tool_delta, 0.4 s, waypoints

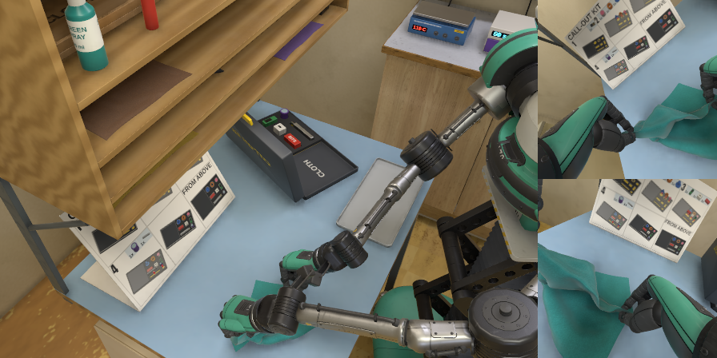R 50 1008 618, -13 97 -19, -80 1 60, 0, tips 15 37 125, 17 50 125, 7 45 63, -10 42 57, -22 41 51. L -48 926 477, 1 100 -1, 84 -1 -54, 0, tips 14 -37 125, 17 -51 125, 6 -45 63, -10 -43 56, -22 -42 51. Base. Camera 1846, 0 71 70, 100 0 0

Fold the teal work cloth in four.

R502503449500500498500t502521491i504481491m500500500r500502499l500501499 L499497478500501502500t502487496i502513495m500500500r500500500l500500500 B500500500
